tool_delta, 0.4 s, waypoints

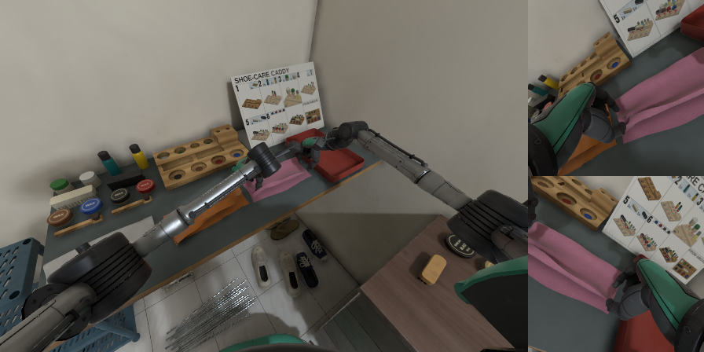R 154 469 547, -11 99 -2, -54 -5 84, 13, tips 15 27 123, 16 66 125, 7 43 73, -10 41 65, -22 39 59. L -29 464 449, 7 99 9, 54 4 -84, 11, tips 16 -28 124, 16 -65 125, 6 -43 73, -10 -40 65, -21 -39 59. Base. Head -12 42. Camera 514, 1 70 72, 100 -1 0

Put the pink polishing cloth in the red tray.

R497576506511499501505t499497501i500503501m500500501r500500501l500500500 L498444506489500499505t499503501i499496501m500500502r500500501l500500501 B500500500 E500500
